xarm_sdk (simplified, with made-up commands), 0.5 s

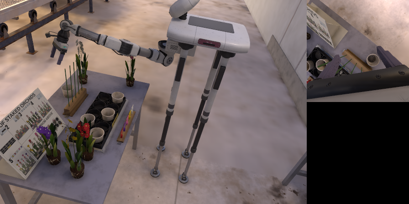R 888 371 351, 26 33 -91, 78 -63 -1, 96. Base. Camera 118 1569 1107, 8 -79 -61, -97 -19 13
arm.set_servo_cartesian([888.4, 371.5, 351.5, -179.6, -24.9, 50.7])
arm.set_gripper_position(742)
base.move(0.0, 0.0, 0.0)

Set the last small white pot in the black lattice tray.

arm.set_servo_cartesian([905.9, 307.9, 248.4, -179.7, -32.2, 78.0])
base.move(0.0, 0.2, 0.0)
